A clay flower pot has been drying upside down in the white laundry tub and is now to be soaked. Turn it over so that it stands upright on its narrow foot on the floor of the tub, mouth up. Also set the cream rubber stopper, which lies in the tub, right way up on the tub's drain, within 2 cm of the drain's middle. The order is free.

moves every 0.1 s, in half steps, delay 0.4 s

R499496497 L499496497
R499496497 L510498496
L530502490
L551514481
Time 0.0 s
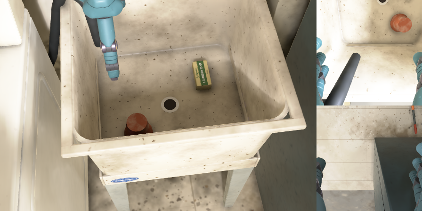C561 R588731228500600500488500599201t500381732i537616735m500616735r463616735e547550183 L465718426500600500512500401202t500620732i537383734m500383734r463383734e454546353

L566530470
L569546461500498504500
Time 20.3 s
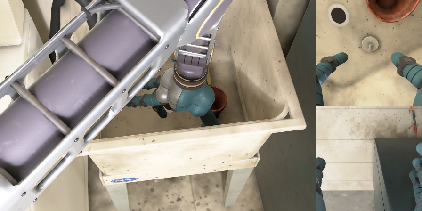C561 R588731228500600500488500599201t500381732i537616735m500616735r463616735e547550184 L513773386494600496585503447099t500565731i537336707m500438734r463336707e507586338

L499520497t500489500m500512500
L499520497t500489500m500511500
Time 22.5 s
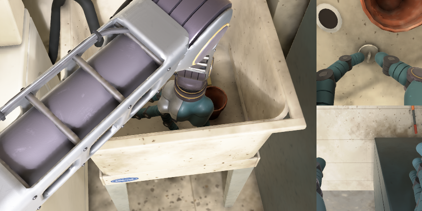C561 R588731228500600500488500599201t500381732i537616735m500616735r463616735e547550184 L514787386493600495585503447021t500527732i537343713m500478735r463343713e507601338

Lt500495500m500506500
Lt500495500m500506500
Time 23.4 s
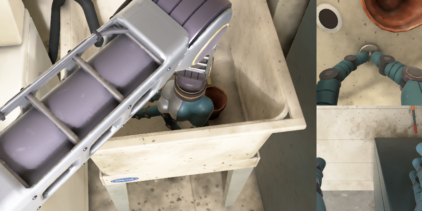C561 R588731228500600500488500599201t500381732i537616735m500616735r463616735e546550184 L514787386493600495585503447004t500519732i537343713m500487735r463343713e507601338

hold
Li500504503m500511496r500504503
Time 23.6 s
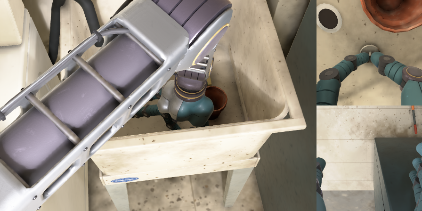C561 R588731228500600500488500599201t500381732i537616735m500616735r463616735e546550184 L514787386493600495585503447001t500518732i537342712m500488734r463342712e507601338

L498488499500504500500i500506504r500506504
L498480506500508500500
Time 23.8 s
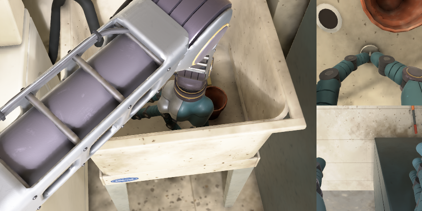C561 R588731228500600500488500599201t500381732i537616735m500616735r463616735e546550184 L514787386493600495585503447001t500518731i537350719m500489734r463350719e507601338

L494470519500514500500i500502501r500502501
L488468534500518500500i500501500r500501500
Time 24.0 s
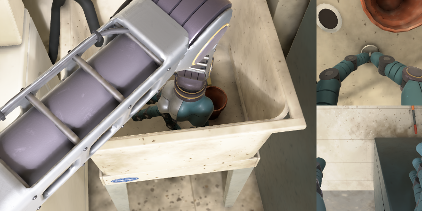C561 R588731228500600500488500599201t500381732i537616735m500616735r463616735e546550184 L514787386493600495585503447000t500518731i537356723m500489734r463356723e507601338

L481470557500522500500
L477478575500522500500i500504502r500504502
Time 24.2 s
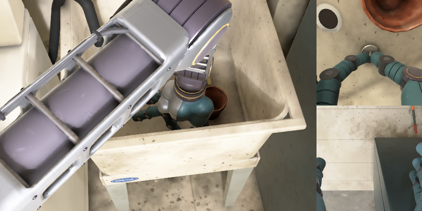C561 R588731228500600500488500599201t500381732i537616735m500616735r463616735e546550184 L514787386493600495585503447000t500518731i537356723m500489734r463356723e507601338

L474490582500522500500i500506503r500506503
L476500576498522499500
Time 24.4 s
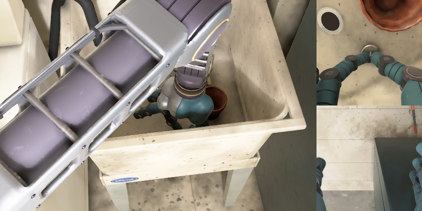C561 R588731228500600500488500599201t500381732i537616735m500616735r463616735e547550184 L513784387493600496582503443000t500518731i537361726m500489734r463361726e507599339

L480508567501522498500i500505503r500505503
L482516555503520499500i500505502r500505502
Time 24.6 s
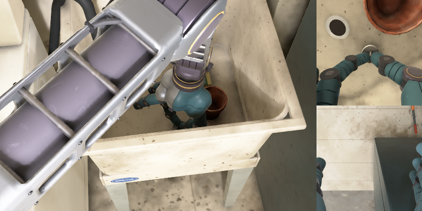C561 R588731228500600500488500599201t500381732i537616735m500616735r463616735e547550184 L512781393493600497577504436000t500518731i537362726m500489734r463362726e505597341

L487520538503516499500
L490520524503514499500
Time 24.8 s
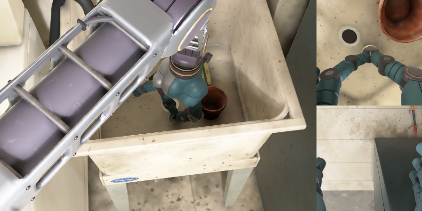C561 R588731228500600500488500599201t500381732i537616735m500616735r463616735e547550184 L509781402492600497572503430000t500518731i537364727m500489734r463364727e501600344

L496516511503510497500i500504501r500504501
L497512501503506499500
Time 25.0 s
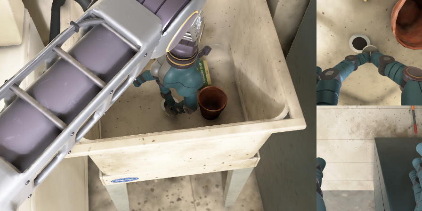C561 R588731228500600500488500599201t500381732i537616735m500616735r463616735e546550183 L507782409492600496565502424000t500518731i537367729m500489734r463367729e497605346

hold
hold
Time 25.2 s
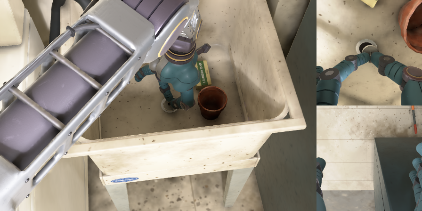C561 R588731228500600500488500599201t500381732i537616735m500616735r463616735e547550183 L506783413492600497562502421000t500518731i537371730m500489734r463371730e494611347

L499500497503500499500
hold
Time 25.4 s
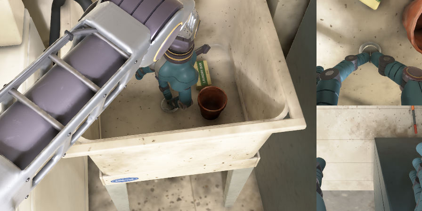C561 R588731228500600500488500599201t500381732i537616735m500616735r463616735e546550183 L505786416492600497557502418000t500518731i537373731m500489734r463373731e493614348

hold
L498498499t500495498m500508497
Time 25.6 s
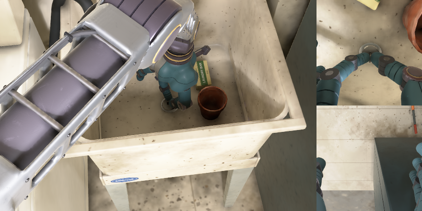C561 R588731228500600500488500599201t500381732i537616735m500616735r463616735e547550183 L505787416492600498556503417000t500518731i537375732m500489734r463375732e493614348

L498496499t500498499m500503499
Lt500501500m500499500
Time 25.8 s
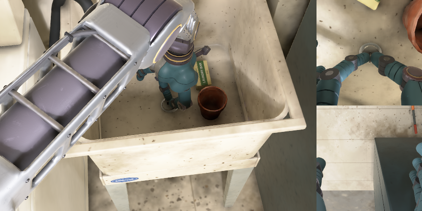C561 R588731228500600500488500599201t500381732i537616735m500616735r463616735e547550184 L505787416492600498556503417000t500518731i537375732m500490734r463375732e493614348

Lt500501500
L499494497t500502500m500498500
L499490497t500503500m500497500
L499478497t500506500i500493497m500492500r500493497
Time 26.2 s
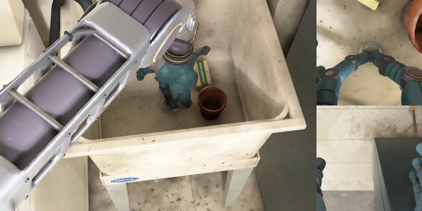C561 R588731228500600500488500599201t500381732i537616735m500616735r463616735e547550184 L505787416492600498556503417002t500519731i537375732m500489734r463375732e493614348

L499464497t500512500i500477488m500486500r500477488
L499442497t500516500i500473485m500482500r500473485
L499422497t500518500i500476484m500481500r500476484
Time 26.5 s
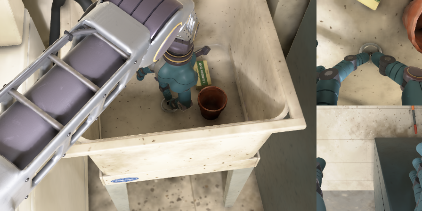C561 R588731228500600500488500599201t500381732i537616735m500616735r463616735e547550184 L505787416492600499556503417004t500520731i537375732m500487734r463375732e493613348

L501406496t500519500i500483487m500481500r500483487
L501398492t500519500i500488490m500482500r500488490
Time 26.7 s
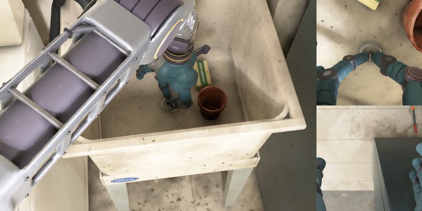C561 R588731228500600500488500599201t500381732i537616735m500616735r463616735e547550183 L505785416492600499556503417012t500523731i537371730m500483734r463371730e493612348

L501400492t500519500m500482500
L500404494t500519500m500482500
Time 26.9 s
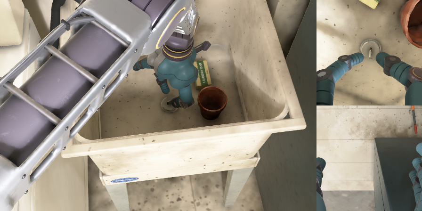C561 R588731228500600500488500599201t500381732i537616735m500616735r463616735e547550183 L505779416493600499556504417033t500533731i537352719m500472734r463352719e494606348

L500418494t500519500i500498498m500482500r500498498
L500430494t500519500m500482500
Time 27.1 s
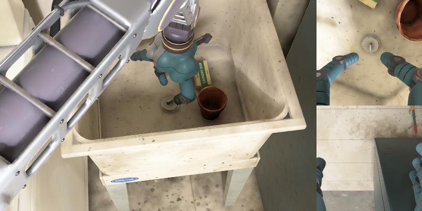C561 R588731228500600500488500599201t500381732i537616735m500616735r463616735e547550183 L506769415493600500556504417056t500544732i537342711m500460734r463342711e495596348

L500448494t500520500m500482500
L500462496t500519500m500482500
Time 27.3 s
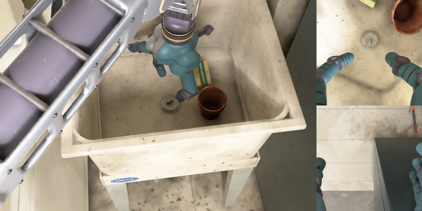C561 R588731228500600500488500599201t500381732i537616735m500616735r463616735e547550183 L506760414493600500556504417078t500555732i537337708m500449734r463337708e495586347

L500478496t500512500
Lt500505500
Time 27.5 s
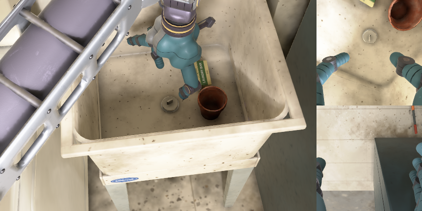C561 R588731228500600500488500599201t500381732i537616735m500616735r463616735e547550183 L506753414493600500556504417094t500563732i537337707m500441734r463337707e495578346

hold
L498496499
